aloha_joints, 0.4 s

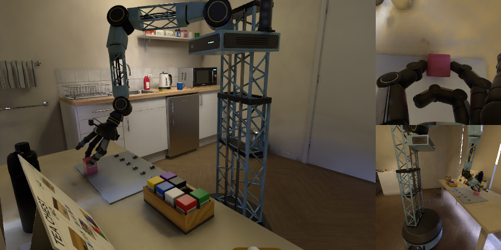R joints 32 86 25 106 -13 -37 47, 712 6 84, 60 22 -77, 34 -94 -1, 43, tips 0 -33 177, 30 115 165, 0 33 179, -30 -26 119. Torso joints 823. Base. Camera 648 1061 481, -35 -90 -25, -93 37 -2
[0.553, 1.510, 0.429, 1.845, -0.222, -0.641, 0.817, 0.28, 0.000, -0.033, 0.177, 0.030, 0.115, 0.165, 0.000, 0.033, 0.179, -0.030, -0.026, 0.119, 0.823, 0.000, 0.000, 0.000]

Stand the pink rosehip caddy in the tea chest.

[0.554, 1.504, 0.430, 1.849, -0.220, -0.639, 0.817, 0.18, 0.000, -0.021, 0.173, 0.030, 0.116, 0.164, 0.000, 0.020, 0.176, -0.030, -0.025, 0.119, 0.823, 0.000, 0.000, 0.000]
